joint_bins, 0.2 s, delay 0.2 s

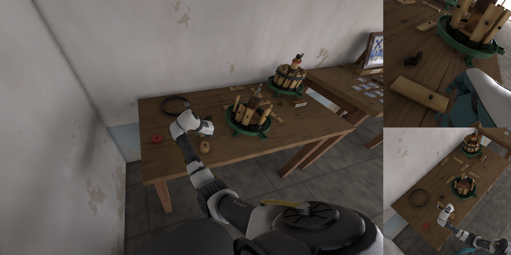R joints 31 0 75 -39 -93 98, 548 -345 27, 26 -4 -97, -15 -99 0, 27, tips 15 18 125, 15 76 126, 7 43 74, -10 40 66, -21 39 60. Torso joints 311. Base. Head -26 43. Camera 96 -39 632, 61 -32 -72, -44 -90 3

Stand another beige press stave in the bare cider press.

128 128 127 128 129 129 72 128 128 128 128 128 128 128 128 128 128 128 128 128 128 128 128 128 128 128 128 128
